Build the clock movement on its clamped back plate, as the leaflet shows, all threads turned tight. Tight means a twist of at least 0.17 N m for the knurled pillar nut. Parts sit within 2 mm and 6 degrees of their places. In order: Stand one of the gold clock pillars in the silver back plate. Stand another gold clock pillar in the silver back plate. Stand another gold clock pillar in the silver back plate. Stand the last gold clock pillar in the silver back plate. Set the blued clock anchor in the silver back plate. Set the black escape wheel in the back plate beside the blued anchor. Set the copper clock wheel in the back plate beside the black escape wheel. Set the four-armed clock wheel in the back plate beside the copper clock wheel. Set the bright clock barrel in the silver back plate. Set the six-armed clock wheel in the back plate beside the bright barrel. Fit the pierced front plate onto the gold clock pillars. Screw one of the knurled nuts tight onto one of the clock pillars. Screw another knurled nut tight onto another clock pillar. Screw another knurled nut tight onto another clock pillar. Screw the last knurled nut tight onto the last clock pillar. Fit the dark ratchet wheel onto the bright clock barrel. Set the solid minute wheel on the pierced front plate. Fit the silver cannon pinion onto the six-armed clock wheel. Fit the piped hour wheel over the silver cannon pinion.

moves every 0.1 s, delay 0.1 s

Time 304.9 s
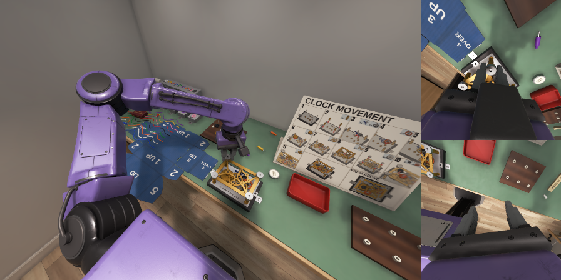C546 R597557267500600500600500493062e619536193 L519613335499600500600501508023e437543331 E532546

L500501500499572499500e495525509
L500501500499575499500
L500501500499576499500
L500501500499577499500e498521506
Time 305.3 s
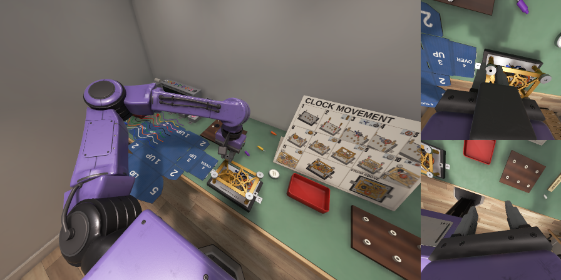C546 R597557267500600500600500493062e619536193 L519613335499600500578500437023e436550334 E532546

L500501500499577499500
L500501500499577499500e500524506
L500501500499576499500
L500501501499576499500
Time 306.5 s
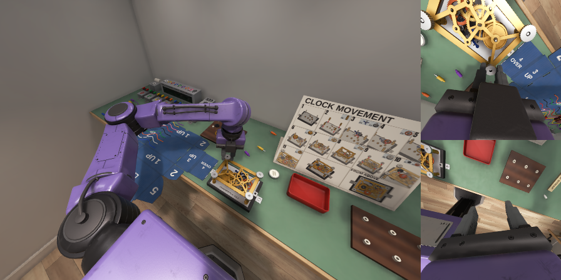C546 R597557267500600500600500493062e619536193 L519614336499600500402499518023e436569338 E532546

L500501500500576500500e504520501
L500501500500576500500
L500501500500576500500e505525500
L500500500500577500500
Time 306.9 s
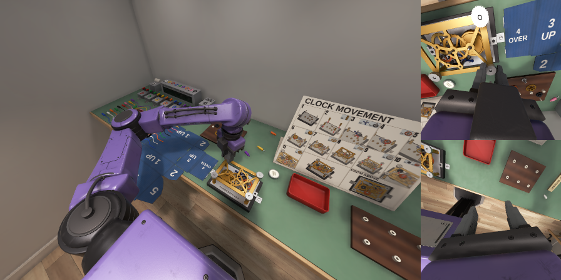C546 R597558267500600500600500493062e619536193 L519614335499600501442499581023e437576338 E532546

L500500500500577500500
L500500500500575500500e506524498
L500500500500566500500
L500500500500552500510
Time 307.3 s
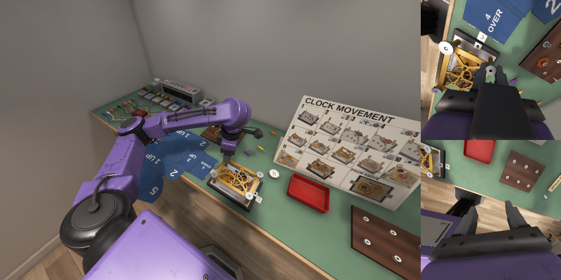C546 R597557267500600500600500493062e619536193 L519613335500600501536499593023e439583338 E532546

L500500500500521500508
L500501500499488500500
L500500500499457500500e496489501
L500500500500438500500
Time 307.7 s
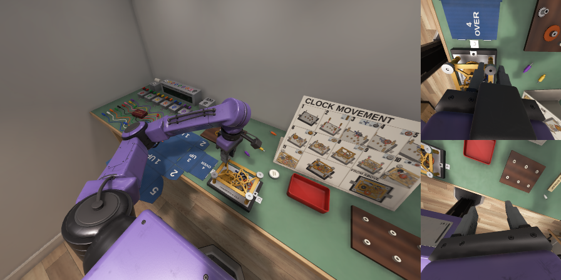C546 R597557267500600500600500493062e619536193 L519614335500600501566499575031e440586338 E532546

L500499500500428500500
L500499500501425500500e495477501
L500499500500424500500
L500500500500424500500e495479501
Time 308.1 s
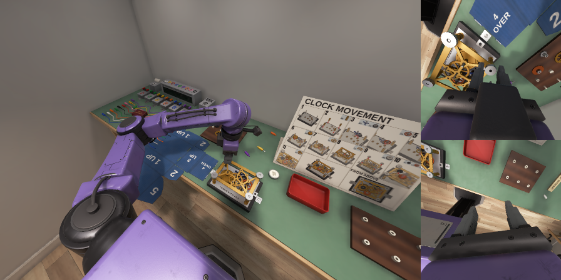C546 R597558267500600500600500493062e619536193 L519614335499600501497499600031e438580338 E532546

L500500500500424500500
L499499500500424500500e495480499
L499498500500424500500
L499499500500424500500e496482498
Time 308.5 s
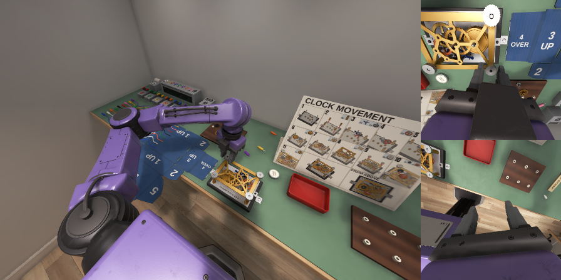C546 R597557267500600500600500493062e619536193 L519614335499600500421499562031e437572338 E532546

L500500500500424500500
L500500500500423500500e499484498
L500499500500423500500
L500499500500424500500
